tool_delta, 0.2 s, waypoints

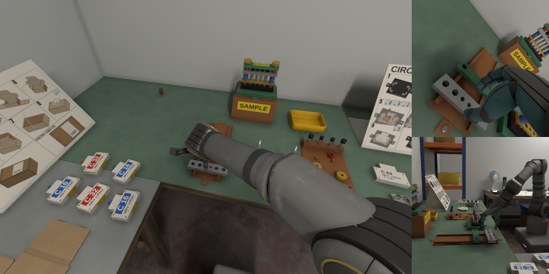R 8 485 405, 0 100 -1, 24 1 97, 43, tips 12 11 104, 17 67 105, 3 67 105. Base. Camera 1345, 0 69 73, 100 0 0

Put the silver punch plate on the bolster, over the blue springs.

R500500502500500500501t500500500i500500500m500500500 B500500500
